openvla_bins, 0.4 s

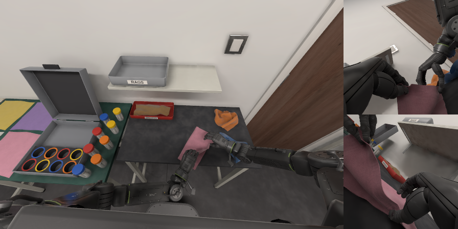R 214 160 748, -43 22 87, -61 -78 -10, 35, tips 13 15 104, 18 63 105, 4 63 105, -11 64 102, -23 65 92. L 125 200 652, 47 -29 83, -25 86 44, 0, tips 12 -34 105, 18 -42 106, 3 -39 106, -10 -38 101, -23 -40 92. Base. Camera 710, 0 -63 -78

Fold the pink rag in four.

138 116 138 130 120 122 110 128 128 128 128 128 128 128 128 128 128 128 128 128 128 128 125 122 127 128 128 128 0 128 128 128 128 128 128 128 128 128 128 128 128 128 128 128 128 128 128
